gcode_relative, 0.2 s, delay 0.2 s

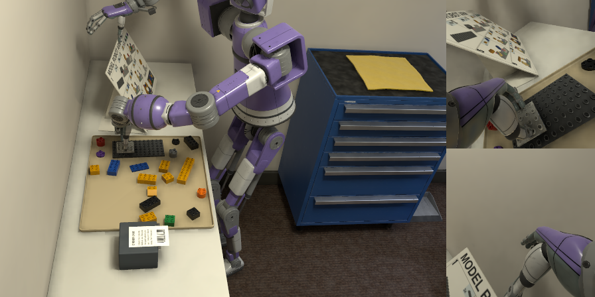R 473 -275 1207, 39 0 -92, 92 0 39, 96, tips 15 -12 123, 21 106 124, 4 106 125, -13 107 122. L 489 -22 893, 3 11 -99, 26 96 11, 39, tips 15 -14 125, 24 -67 122, 6 -69 123, -11 -43 56. Base. Camera 905 1318 1990, -42 -66 -62, -88 46 11

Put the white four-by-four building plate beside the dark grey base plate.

T2 G91 G1 X0.7 Y0.9 Z0.5 A-6.8 B2.0 C-0.1 S23.6
